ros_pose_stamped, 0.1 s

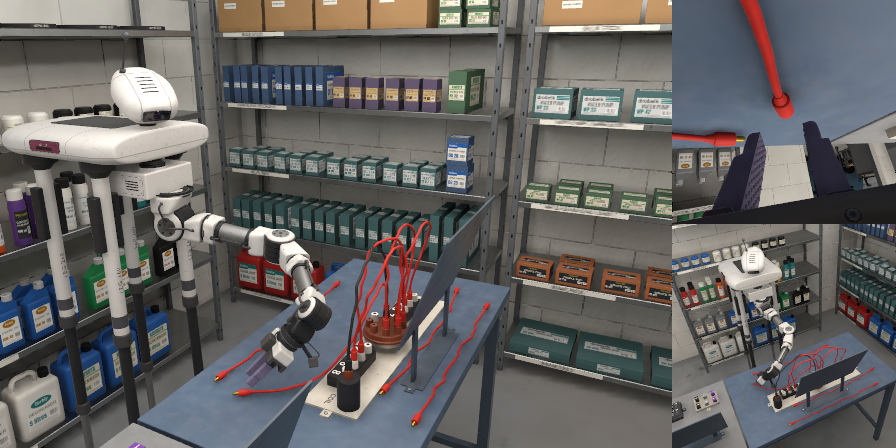R 729 -286 52, -57 -43 -70, 61 -79 0, 32. Base. Camera 1472 -1234 835, -45 84 -31, 88 47 -1
pose: {position: {x: 0.7285, y: -0.2857, z: 0.0515}, orientation: {x: 0.873, y: 0.297, z: -0.367, w: 0.124}}
gripper: {position: 0.0321}
base: {forward: 0.0000, left: 0.0000, turn_left: 0.000}

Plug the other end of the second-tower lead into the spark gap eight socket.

pose: {position: {x: 0.7288, y: -0.2855, z: 0.0500}, orientation: {x: 0.873, y: 0.297, z: -0.367, w: 0.123}}
